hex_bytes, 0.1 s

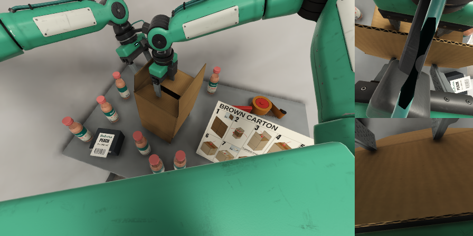R -46 443 423, -1 100 0, 50 0 87, 90. L -122 411 469, 33 92 -19, -51 1 -86, 69. Base. Head -10 58. Camera 748, 0 85 52, 100 0 0

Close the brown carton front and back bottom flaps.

8008008008008008002DD7F98018518008008005E4800800800800800
